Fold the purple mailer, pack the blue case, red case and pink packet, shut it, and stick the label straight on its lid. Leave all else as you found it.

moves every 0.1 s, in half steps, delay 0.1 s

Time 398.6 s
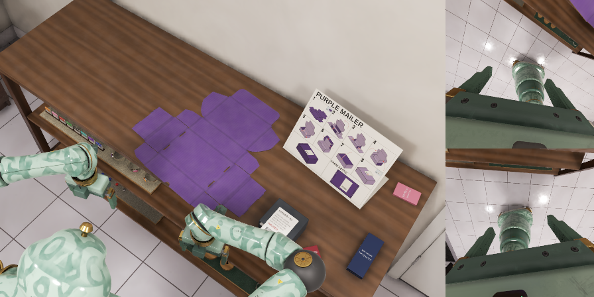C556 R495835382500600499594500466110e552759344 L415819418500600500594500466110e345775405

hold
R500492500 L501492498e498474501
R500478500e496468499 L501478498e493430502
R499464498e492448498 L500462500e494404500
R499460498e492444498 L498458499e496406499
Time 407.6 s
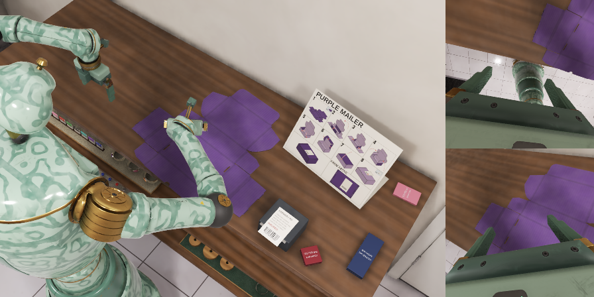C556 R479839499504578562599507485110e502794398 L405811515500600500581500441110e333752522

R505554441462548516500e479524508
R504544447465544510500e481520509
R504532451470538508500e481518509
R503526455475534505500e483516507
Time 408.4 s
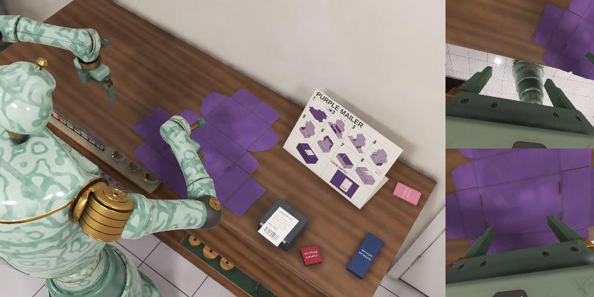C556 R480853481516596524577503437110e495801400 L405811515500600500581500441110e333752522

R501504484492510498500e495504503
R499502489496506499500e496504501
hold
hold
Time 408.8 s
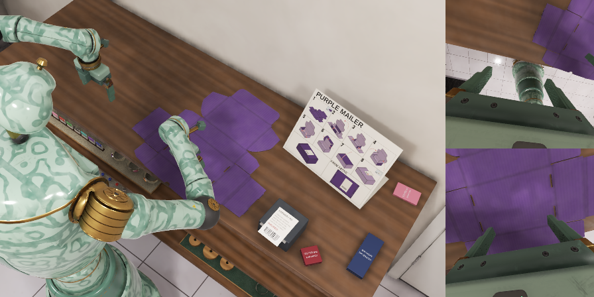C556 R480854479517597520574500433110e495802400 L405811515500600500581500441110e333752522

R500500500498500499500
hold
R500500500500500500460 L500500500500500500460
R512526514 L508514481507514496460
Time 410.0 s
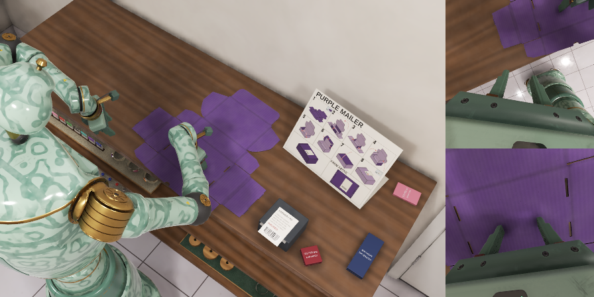C556 R486870485517597520574501433069e489805405 L416833489529592526519521404045e345774519

R496512493 L529560433527558485500
R491512487 L529560433527558485500
R485512481 L529560432529560486500e525550474
R481512473 L529560432529560486500e530540476
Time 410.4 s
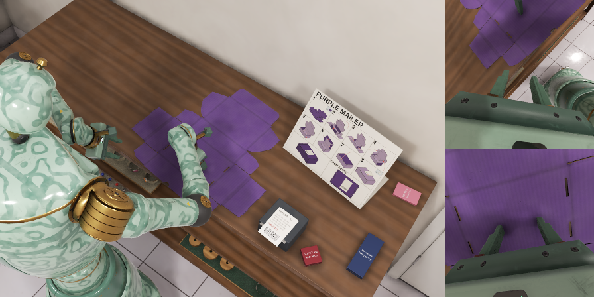C556 R485870484517596521574501433070e489806403 L423846475549583527481541411045e350787514

R482512471 L529560432529560486500e536534478
R482512469 L527560431527560485500e542528479
R480512469 L529560433527560485500e542524477
R478512468 L522546450522546490500e527520481
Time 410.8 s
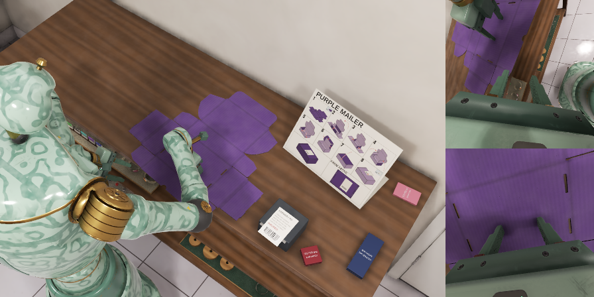C556 R481870480517596520574501433070e490807399 L429859460568571518453561436045e358793509

R478512468 L507522477
R480512469
R478512468 L499500502
R480512469 L502500501500500500500
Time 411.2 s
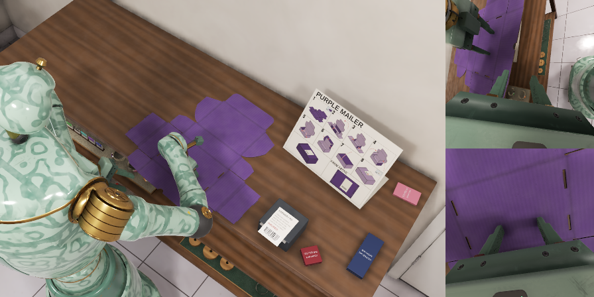C556 R477870475517596520574501432070e490808396 L430861457570569515449564443045e359795507

R485512473
R489512480
hold
hold
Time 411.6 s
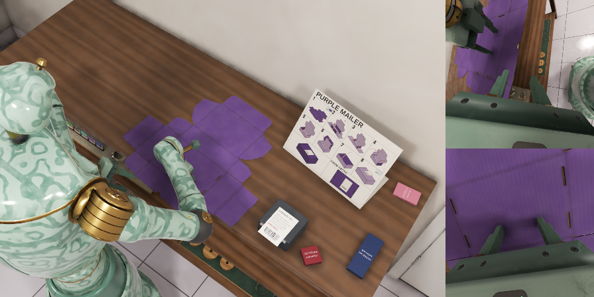C556 R476870472518596521574501432070e490809393 L430861457570569515449564443045e360795507

L503500505
L522506530
L541516552500498500500
L543538551e522486505
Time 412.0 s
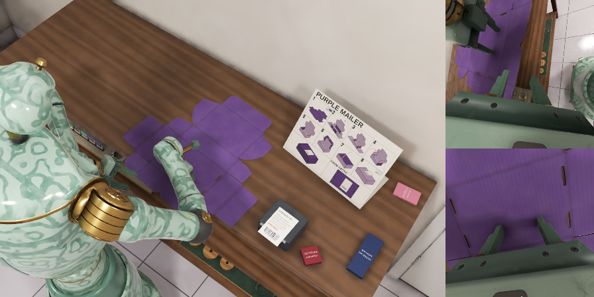C556 R475870472518596521574501433070e490809393 L435863463570569515449564443045e361793509

L532554539e513508491
L529544534e501514490
L527520533500500500495e501504498
L520494525
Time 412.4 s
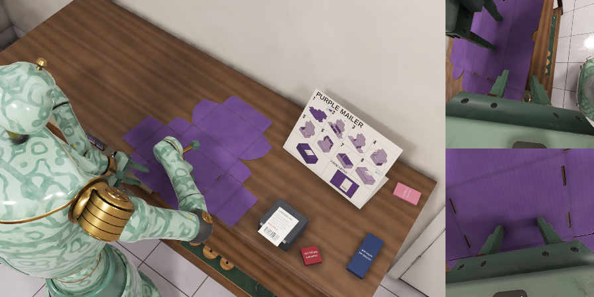C556 R475870472518596520574501432070e490809393 L441871471570569516449564443045e363794507

L512474514500500500480
L510466514
L514470515501500498460
L516478515501500498475
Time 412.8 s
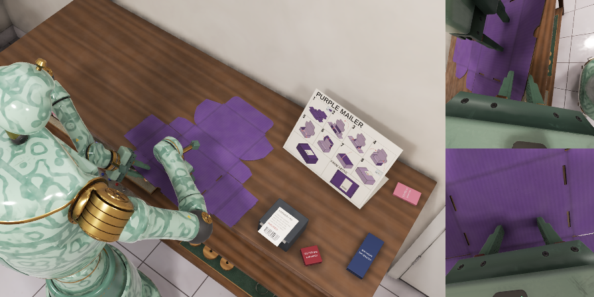C556 R475870472518596520574501432070e490809393 L443865473571569516449565443011e363790510

L510492509
hold
hold
hold
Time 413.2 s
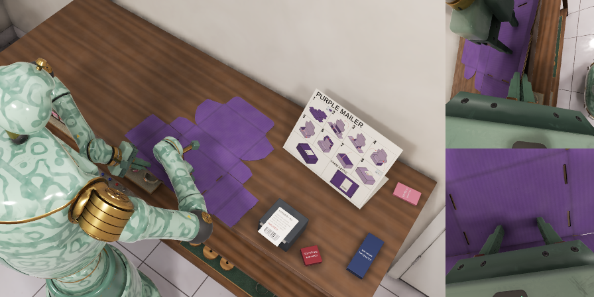C556 R475870472518596520574501432070e490809393 L445863475572567517450567445003e363789511

R497472495e511488504
R499438496498498501460 L499508498491498508500
R513428506503498509460 L492496506483498516500
R520448508508494521460 L479484513471496527500
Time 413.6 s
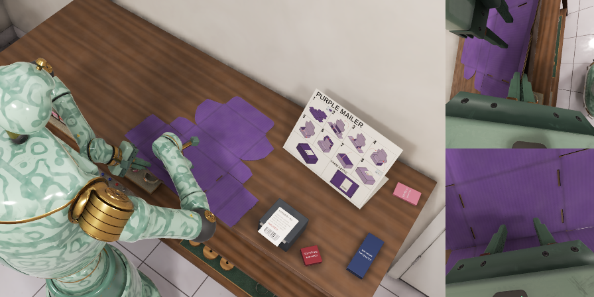C556 R476861471515597521574503433029e494806393 L445863475569571514448563442003e363786512

R526456510511492526471 L455480516460492536500e503408539
R526460510513492527500 L433482513452488542500
R531464509513494527500 L417490512446488546500e484404531
R533470508513494525500 L417494512447488544500e481418521
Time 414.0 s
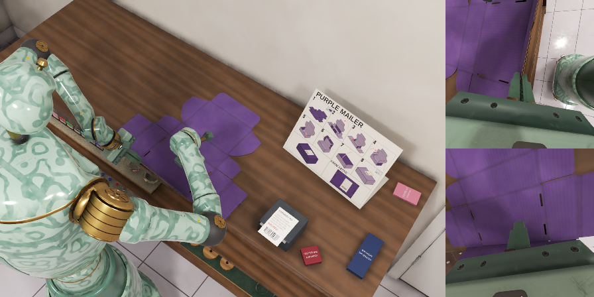C556 R482852473495595530575523439000e500802387 L432859479547588493440526425003e362767519

R529484507511494520500 L436496510456490535500e505426510
R526496504507494517500 L460498509467492527500e534430500
R523502501506496514500 L470502510472494523500e535450496
R523504501507498512500 L473504513475494522500e502488501
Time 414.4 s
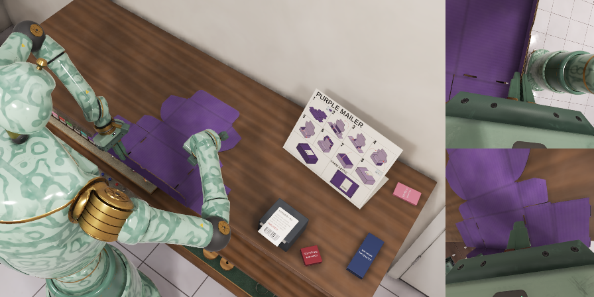C556 R487850474481592535574537444000e502800383 L423859481530591471442493419003e364755520

R527510502508496515500 L475510513472494525500e463542505
R533516502511494520500 L478514512464496529500e449580501
R540522500511492524500 L486518510462498528500e469584491
R544526499513492527500 L496522507470498524500e496572484
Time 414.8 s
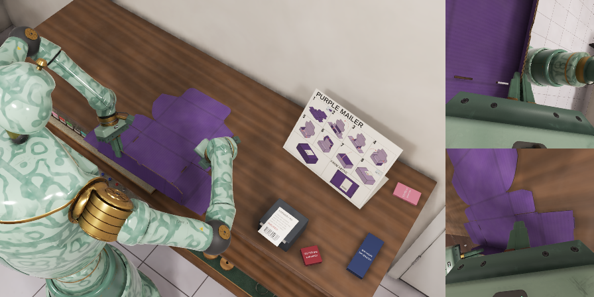C556 R494853475467586540570550449000e502800381 L419860484515585450447464423003e357767520

R544526499513492527500 L501526504481498515500e507556485
R540524500513494525500 L499524502491498508500e505538489
R540522500513494525500 L500520500e505524491
R540524500513492525500 L498516499
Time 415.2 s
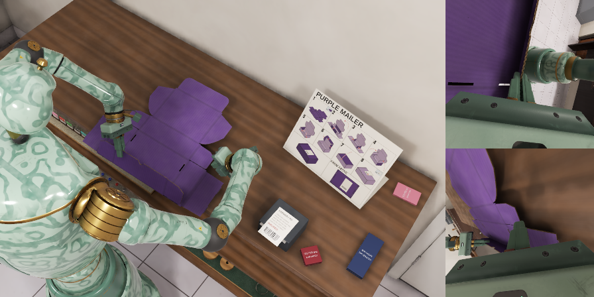C556 R504858475450573546561568459000e500802386 L420864485510581442450453427003e357775518

R527518500509494517500 L498514499501500502500
R513508500504498507500
hold
hold
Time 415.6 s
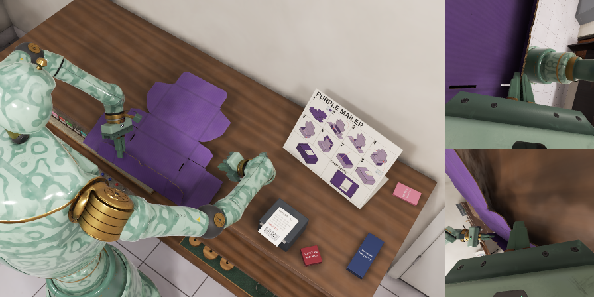C556 R508860475443566548556575464000e498801393 L420865485510580441450453427003e357776518

R482530511501500502500
R466556523503500505500
R447546536503500505500
R442520541 L497504497501500502522
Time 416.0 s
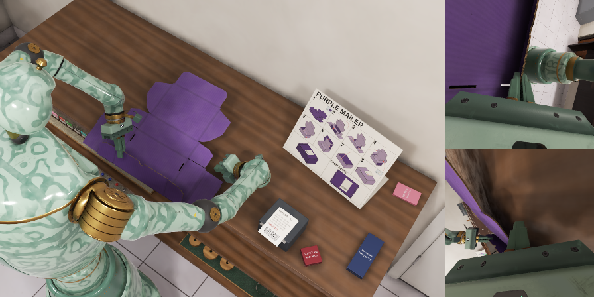C556 R501868479441564549554577465000e493803400 L420865485510580441450453427003e357776517

R460504528 L491492489
R484500510 L486478479501500502540
L482470471501500502535
L480468469503496503540
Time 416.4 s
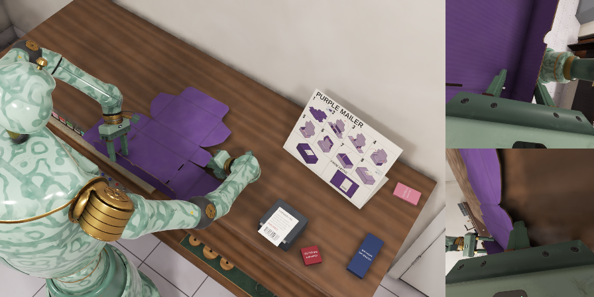C556 R496869483441564549554577465000e491805401 L417861482509581442451453427060e355773519

L493458488510474509540
L510448507516450517519
L523448520519438520500e505430512
L533456523518438522500e515448505
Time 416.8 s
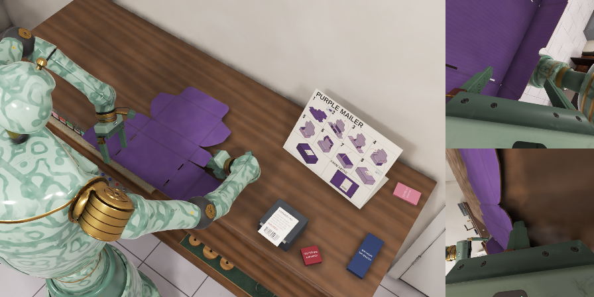C556 R496869483441564549554577465000e491805401 L419852482517588455480458411108e353760522

L545478522518436522500e530474499
L554500523521436521500e557482492
L552520520521436521500e567496487
R501500498 L549532517521436521500e575506479
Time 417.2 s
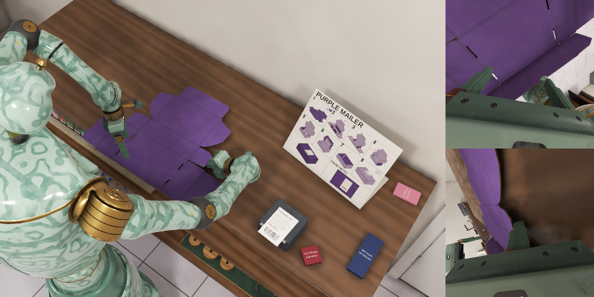C556 R496869483441564549554577465000e491805401 L429851487518595476528472408108e364756520

L542542513521436521500e573524474
L534550511521434521500e579528468
L530554511521434521500e574540462
L526556510519440520500e565548459
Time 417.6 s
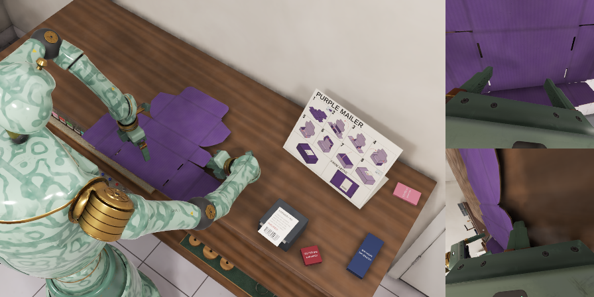C556 R496869483441564549554577465000e491805401 L437861489509600498570492429108e379762514

L515548505513462512500e541546469
L504540499
L498530499502496501500
L498522499
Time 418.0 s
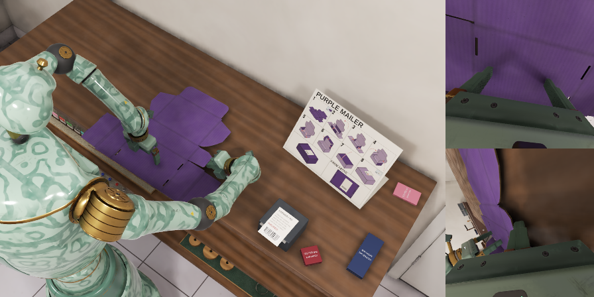C556 R496869483441564549554577465000e491805401 L439869490503600504582500443108e385769509

L498520499
L498518499
L498518499
hold
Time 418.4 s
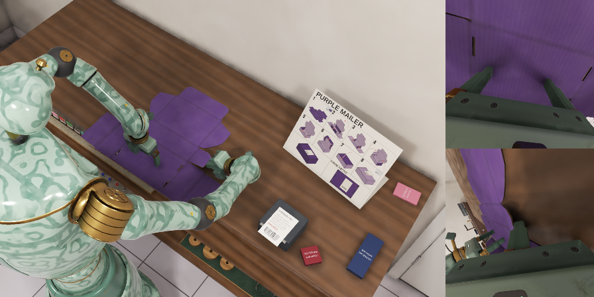C556 R496869482441564549554577465000e491805401 L439871490503600505582500443108e385771508

hold
R486486519495502484500
R473468534489506467500
R467456534496502459500
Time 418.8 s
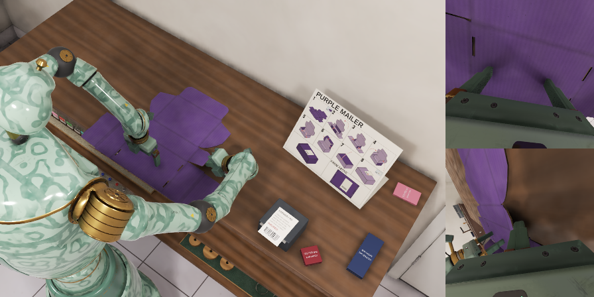C556 R494866486450572547561568461000e493805397 L439871490503600504582500443108e385771508

R467456525505494457500
R460466529505488457500
R451480537505486457500
R448504541503486461500
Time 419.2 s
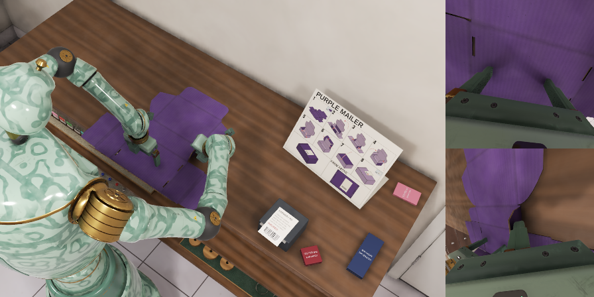C556 R485859492471584547582547467000e495804395 L439871490503600504582500443108e385771508

R451526537500486465500
R462542528499482470500
R473546519497482476500
R487534509498488485500
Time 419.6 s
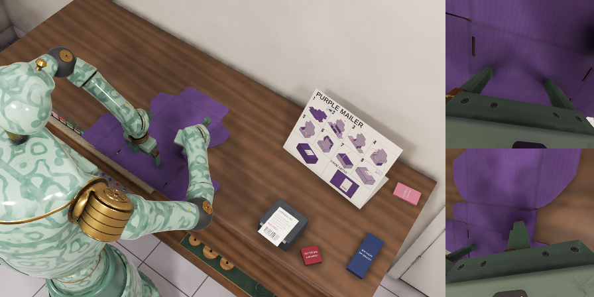C556 R476866498485589544594527477000e489806403 L439871490503600504582500443108e385771508

R498510499
R515474486501496498500
R530446470501494498500
R543442440502490499500
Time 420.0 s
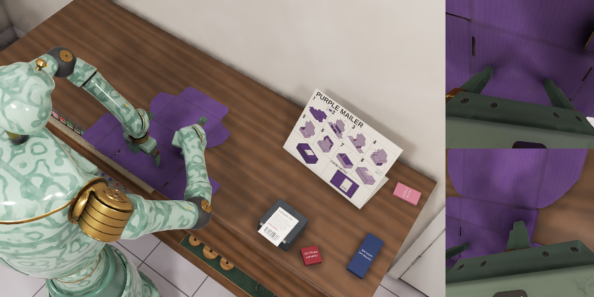C556 R478862495487589544595523481000e492805400 L439871490503600504582500443108e385771508

R545458413504486501500
R530480396504486501500
R508496392503486497500e537480394
R496506390502486494500
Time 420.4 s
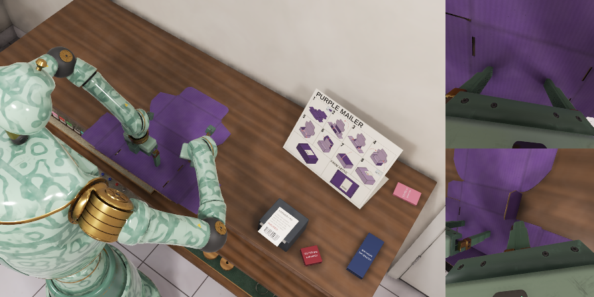C556 R484856475484588545597522491000e501802379 L439871490503600504582500443108e385771508

R492508389502484494500
R485510391501484496500
R478514395502484494500
R466518398502486494500
